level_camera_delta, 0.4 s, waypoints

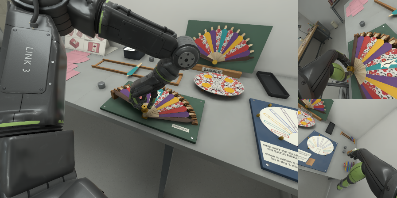R 557 90 34, 0 100 0, 58 0 82, 96, tips 15 -12 123, 21 106 124, 4 106 125, -13 107 122, -28 104 102. L -16 318 349, 0 100 -1, 99 0 -13, 17, tips 14 -30 125, 24 -61 126, 6 -63 126, -10 -43 56, -22 -42 51. Base. Head 35 40. Camera 1252, 0 64 77, 100 0 0

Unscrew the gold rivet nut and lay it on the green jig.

R500500500500500500500 L501501500500500500511t501505500i500493500m500495500r500502506l501503505 B500500500
